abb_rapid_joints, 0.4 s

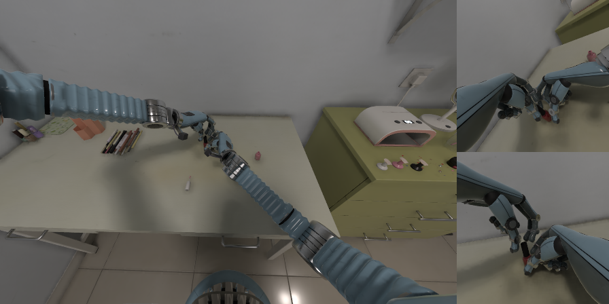R joints 35 11 -36 89 -11 -40 92, 635 105 27, 20 74 -64, 98 -18 9, 16, tips 16 61 127, 16 118 128, 6 69 82, -9 63 71, -21 61 62. L joints 97 65 -109 98 51 -14 56, 638 119 77, 0 0 -100, -83 56 0, 30, tips 16 -66 127, 25 -112 128, 7 -112 127, -9 -63 71, -21 -60 62. Torso joints 305. Camera 154 3 510, 67 2 -74, 3 -100 0
T_ROB_R: MoveAbsJ [34.9,10.9,-35.8,89.4,-10.8,-40.3,91.9], vmax, fine, tool0;
T_ROB_R: g_MoveTo 15.9;
T_ROB_R: Set_thumb [16.5,61.3,127.1];
T_ROB_R: Set_index [16.3,118.5,127.5];
T_ROB_R: Set_middle [6.1,69.0,82.1];
T_ROB_R: Set_ring [-9.4,62.7,71.2];
T_ROB_R: Set_little [-20.8,61.5,61.5];
T_ROB_L: MoveAbsJ [97.3,65.0,-109.4,97.6,51.0,-13.9,55.6], vmax, fine, tool0;
T_ROB_L: g_MoveTo 30.2;
T_ROB_L: Set_thumb [16.2,-65.7,126.8];
T_ROB_L: Set_index [25.4,-112.5,127.7];
T_ROB_L: Set_middle [7.0,-112.4,127.1];
T_ROB_L: Set_ring [-9.4,-62.6,70.8];
T_ROB_L: Set_little [-20.6,-60.4,61.9];
Set_torso [305.0];

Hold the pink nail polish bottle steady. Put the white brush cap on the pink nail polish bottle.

T_ROB_R: MoveAbsJ [32.8,20.1,-35.0,100.3,-3.0,-43.8,90.2], vmax, fine, tool0;
T_ROB_R: g_MoveTo 15.4;
T_ROB_R: Set_thumb [16.0,59.3,126.8];
T_ROB_R: Set_index [16.3,118.6,127.5];
T_ROB_R: Set_middle [6.3,68.7,82.3];
T_ROB_R: Set_ring [-9.3,63.3,71.3];
T_ROB_R: Set_little [-19.7,60.4,62.8];
T_ROB_L: MoveAbsJ [112.3,65.9,-121.2,100.0,65.9,-10.8,49.0], vmax, fine, tool0;
T_ROB_L: Set_thumb [16.1,-65.9,126.7];
T_ROB_L: Set_index [25.4,-112.8,127.9];
T_ROB_L: Set_middle [7.1,-112.8,127.3];
T_ROB_L: Set_ring [-9.5,-62.6,71.1];
T_ROB_L: Set_little [-19.9,-60.6,62.6];
